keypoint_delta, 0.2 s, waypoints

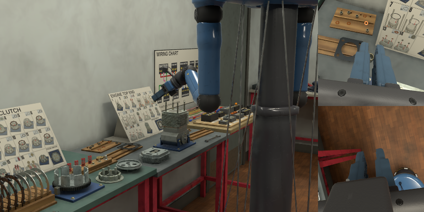R 731 284 2144, 16 86 49, 80 18 -57, 17. L -18 300 2055, -76 60 25, 37 7 93, 11. Base. Camera 1349, 0 17 99, 100 0 0

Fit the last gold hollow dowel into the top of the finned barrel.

L551483498496500490504502510 B500500500
